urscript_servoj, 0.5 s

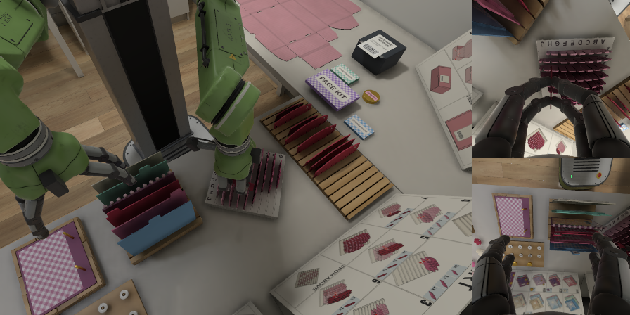R joints 19 -26 86 48 128 138 19, 453 -324 229, 0 0 -100, 0 100 0, 126, tips 18 -74 147, 18 74 147, -18 74 147, -18 -74 147. L joints -32 22 37 28 27 -105 12, 544 -66 114, 6 8 -99, -60 80 3, 0, tips 19 5 145, 18 -6 146, -18 -6 145, -18 5 145. Torso joints 842. Base. Camera 737 -251 654, -38 35 -86, 62 78 4
servoj([0.3249, -0.4544, 1.4937, 0.8424, 2.2274, 2.4041, 0.3331]) # right
rq_move(0) # right
set_thumb([0.018, -0.074, 0.147]) # right
set_index([0.018, 0.074, 0.147]) # right
set_middle([-0.018, 0.074, 0.147]) # right
set_ring([-0.018, -0.074, 0.147]) # right
servoj([-0.5638, 0.3851, 0.6421, 0.4961, 0.4776, -1.8349, 0.2182]) # left
rq_move(255) # left
set_thumb([0.019, 0.005, 0.145]) # left
set_index([0.018, -0.006, 0.146]) # left
set_middle([-0.018, -0.006, 0.145]) # left
set_ring([-0.018, 0.005, 0.145]) # left
set_torso([0.842])
set_base([0.000, 0.000, 0.0000])

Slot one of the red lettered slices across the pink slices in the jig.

servoj([0.3255, -0.4551, 1.4947, 0.8420, 2.2277, 2.4055, 0.3318]) # right
servoj([-0.5792, 0.5217, 0.4899, 0.4238, 0.4220, -1.7040, 0.2305]) # left
rq_move(254) # left
set_thumb([0.019, -0.024, 0.123]) # left
set_index([0.018, 0.037, 0.110]) # left
set_middle([-0.018, 0.036, 0.111]) # left
set_ring([-0.018, -0.036, 0.111]) # left
